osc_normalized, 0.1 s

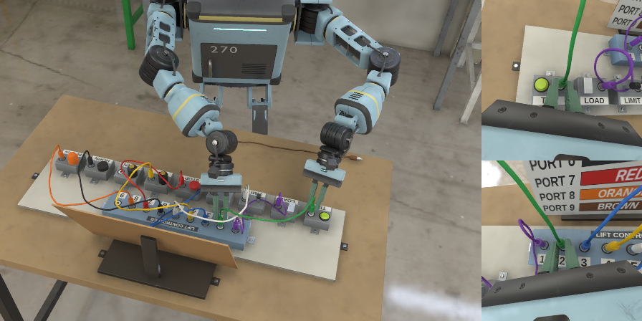R 755 -51 77, 65 0 -76, -1 -100 -1, 13. L 704 214 77, 58 -27 -76, -42 -91 0, 13. Base. Camera 1686 -52 1234, -71 4 -71, 1 100 4

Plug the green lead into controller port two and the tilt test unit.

[-0.001, 0.000, -0.017, 0.000, 0.000, 0.000, 1.00, 0.001, 0.003, -0.015, 0.000, 0.000, 0.000, 1.00, 0.000, 0.000, 0.000]
